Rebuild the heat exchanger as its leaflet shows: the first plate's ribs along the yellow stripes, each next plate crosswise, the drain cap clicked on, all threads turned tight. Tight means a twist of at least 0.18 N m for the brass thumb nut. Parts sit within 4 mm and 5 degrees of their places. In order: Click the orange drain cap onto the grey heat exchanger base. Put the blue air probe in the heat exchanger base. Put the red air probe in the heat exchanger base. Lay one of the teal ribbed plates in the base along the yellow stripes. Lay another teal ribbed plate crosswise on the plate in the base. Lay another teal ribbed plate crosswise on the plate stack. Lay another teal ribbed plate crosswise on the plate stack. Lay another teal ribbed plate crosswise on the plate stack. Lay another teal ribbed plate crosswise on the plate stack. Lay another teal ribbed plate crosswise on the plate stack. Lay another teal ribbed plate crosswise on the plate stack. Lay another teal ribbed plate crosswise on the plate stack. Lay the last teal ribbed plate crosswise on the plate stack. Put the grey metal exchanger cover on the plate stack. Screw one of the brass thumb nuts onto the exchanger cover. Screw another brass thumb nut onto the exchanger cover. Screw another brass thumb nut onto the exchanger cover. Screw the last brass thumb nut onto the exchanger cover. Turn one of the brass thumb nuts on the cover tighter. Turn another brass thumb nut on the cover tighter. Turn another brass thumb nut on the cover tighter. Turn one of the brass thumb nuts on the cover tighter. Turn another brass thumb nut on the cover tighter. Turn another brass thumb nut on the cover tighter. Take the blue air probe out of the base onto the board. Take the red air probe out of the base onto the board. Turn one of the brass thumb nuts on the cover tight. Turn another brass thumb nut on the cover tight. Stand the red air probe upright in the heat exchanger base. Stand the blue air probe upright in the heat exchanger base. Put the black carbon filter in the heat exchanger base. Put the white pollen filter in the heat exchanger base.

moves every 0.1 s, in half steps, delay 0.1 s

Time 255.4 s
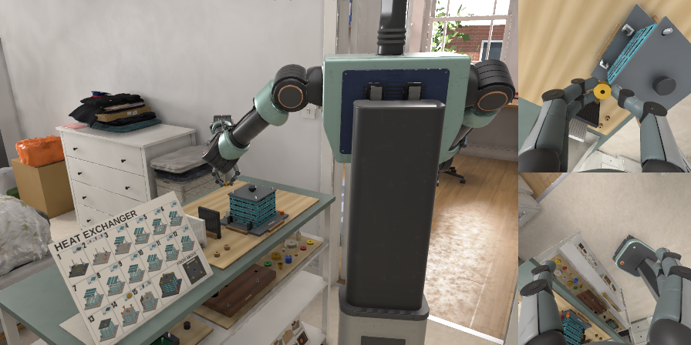C520 R639634631500600499543499410126t500420643i512578644m488579644e632599555 L466645630500600500600500502017t500517645i512483646m488481647e468592550

L606480501500418500500t500494498
L608480501500418498500i500505498
L613480500500416498500t500495498
L611486500498420500500
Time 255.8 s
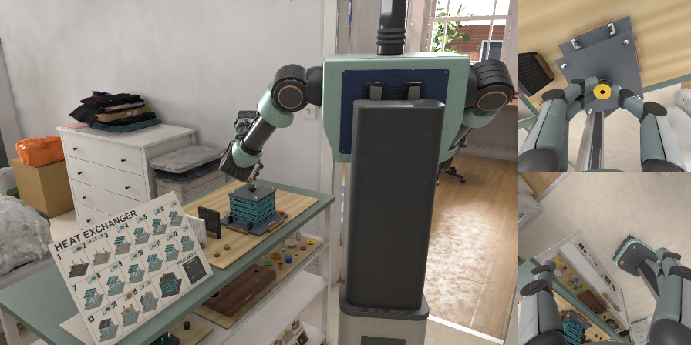C520 R639634631500600499543499410126t500420643i512578644m488579644e632599555 L490641631500600501580500560017t500516645i512484646m488481646e480600553

L606496501498424500500
L580518501500442500500
L543538499500464500500
L515532497500482500500t500497499i500504499m500502500
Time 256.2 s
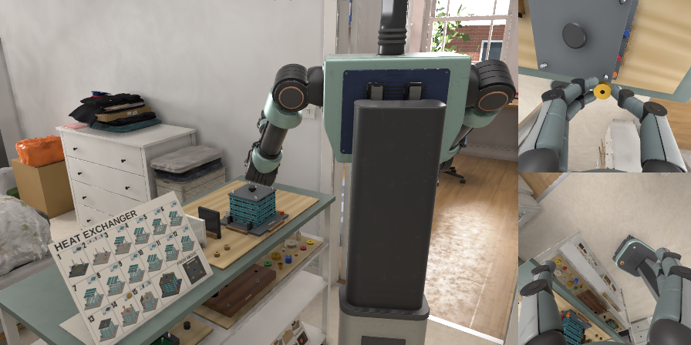C520 R639634631500600499543499410126t500420643i512578644m488579644e632599555 L509643631500600500542500591017t500516645i512484646m488481646e498607556

L501510496
hold
hold
hold
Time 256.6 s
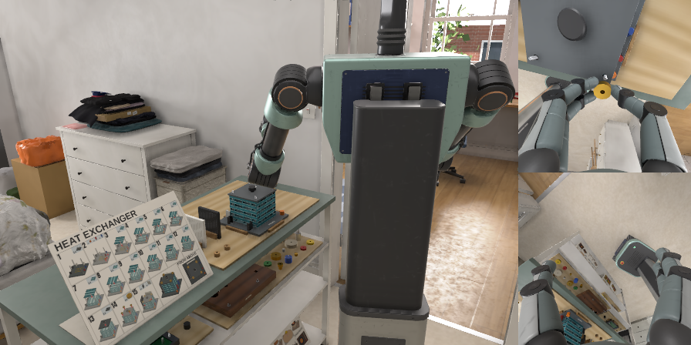C520 R639634631500600499543499410126t500420643i512578644m488579644e632599555 L510646631500600500538500593017t500516645i512483646m488481647e501608555

L500498500
L496500501
L491500502
L491500502
